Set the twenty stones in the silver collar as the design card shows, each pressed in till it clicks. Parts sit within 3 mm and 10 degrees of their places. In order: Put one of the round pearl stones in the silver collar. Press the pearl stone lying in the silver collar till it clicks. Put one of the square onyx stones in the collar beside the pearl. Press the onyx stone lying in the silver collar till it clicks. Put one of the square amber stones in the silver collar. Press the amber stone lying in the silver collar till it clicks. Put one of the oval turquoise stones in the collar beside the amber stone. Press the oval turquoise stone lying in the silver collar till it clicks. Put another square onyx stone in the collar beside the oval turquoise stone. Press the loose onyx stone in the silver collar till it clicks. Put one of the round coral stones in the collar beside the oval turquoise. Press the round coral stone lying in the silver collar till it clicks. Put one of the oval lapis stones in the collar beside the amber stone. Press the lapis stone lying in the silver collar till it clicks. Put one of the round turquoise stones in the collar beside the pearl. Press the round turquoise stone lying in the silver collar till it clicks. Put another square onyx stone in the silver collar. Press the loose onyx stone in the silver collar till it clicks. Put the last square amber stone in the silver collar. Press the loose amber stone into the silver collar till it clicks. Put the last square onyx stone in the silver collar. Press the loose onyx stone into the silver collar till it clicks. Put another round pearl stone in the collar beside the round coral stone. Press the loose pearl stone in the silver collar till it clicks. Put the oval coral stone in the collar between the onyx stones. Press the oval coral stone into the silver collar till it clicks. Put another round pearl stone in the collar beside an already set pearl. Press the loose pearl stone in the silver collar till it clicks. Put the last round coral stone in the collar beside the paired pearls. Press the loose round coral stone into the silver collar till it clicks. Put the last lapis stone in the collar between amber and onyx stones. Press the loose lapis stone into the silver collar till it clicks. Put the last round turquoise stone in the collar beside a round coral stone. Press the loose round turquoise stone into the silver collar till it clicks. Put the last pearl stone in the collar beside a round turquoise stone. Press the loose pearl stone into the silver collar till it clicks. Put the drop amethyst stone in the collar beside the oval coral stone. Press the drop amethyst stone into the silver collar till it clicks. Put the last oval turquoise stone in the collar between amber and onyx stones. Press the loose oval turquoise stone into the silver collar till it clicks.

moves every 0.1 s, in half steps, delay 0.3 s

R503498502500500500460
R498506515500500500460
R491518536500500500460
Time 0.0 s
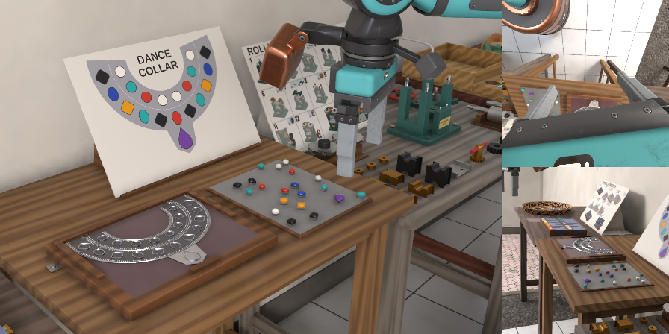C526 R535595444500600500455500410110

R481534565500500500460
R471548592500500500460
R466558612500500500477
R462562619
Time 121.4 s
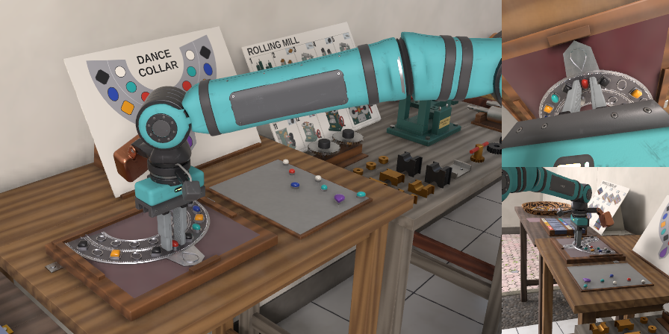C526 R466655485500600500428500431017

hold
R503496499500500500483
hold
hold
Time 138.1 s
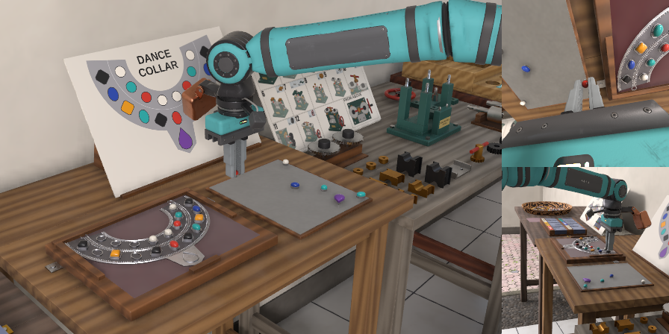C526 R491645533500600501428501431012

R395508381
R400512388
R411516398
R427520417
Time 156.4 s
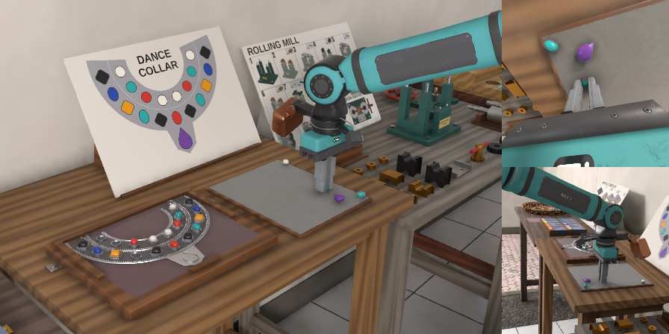C526 R536659547500600500427500431012

hold
hold
hold
hold
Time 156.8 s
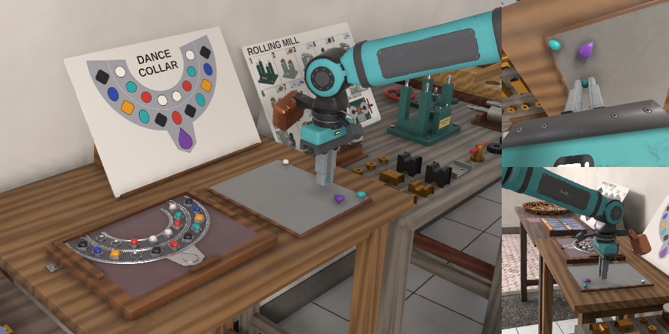C526 R537655547500600500427500431012

R480484486
R456470473
R424460452
R400460436
R382468424
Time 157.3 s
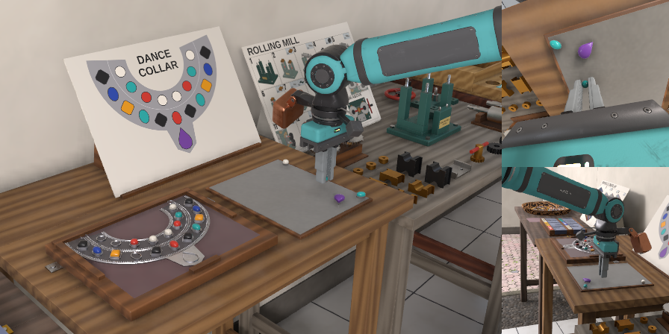C526 R536654546500600500427500431012

R375474420
R374480419
R374482419
R374486419
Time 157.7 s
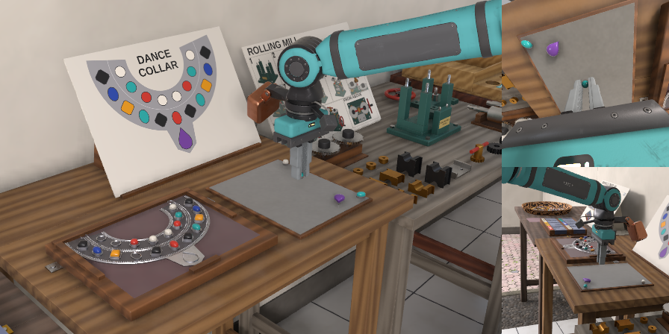C526 R521648537500600500427501431012

R374490419
R373494421
R373496421
R373500421
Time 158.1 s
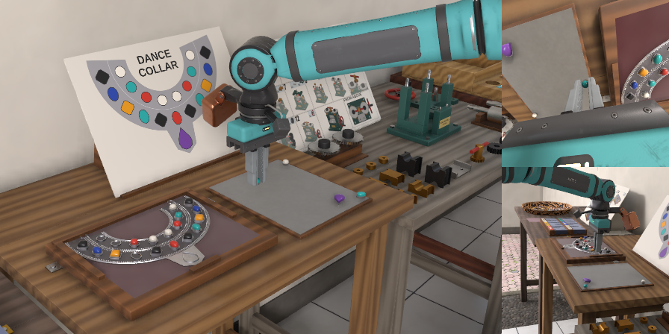C526 R499645523501600500427501431012

R374502419
R374506419
R375508420
R383514427
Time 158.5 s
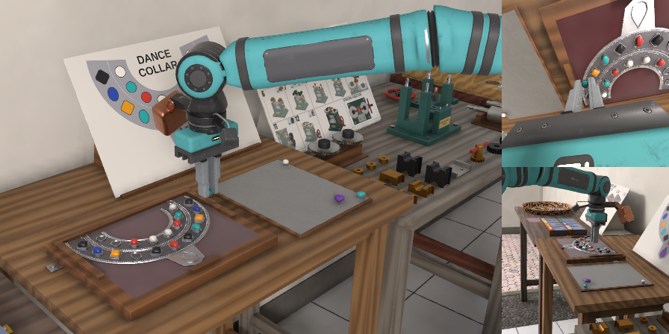C526 R476644510500600500427501431012

R395516433
R415520447
R434522458
R458524474
